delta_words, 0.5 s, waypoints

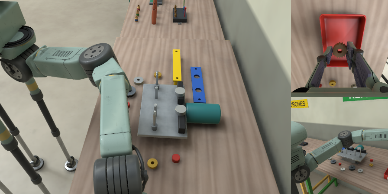R -47 595 170, 0 100 0, -99 0 14, 35. Base. Camera 670, -1 71 71, 100 1 0

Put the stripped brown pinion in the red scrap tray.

R left 5 down 18 tipaway 0 close 3 B500500500
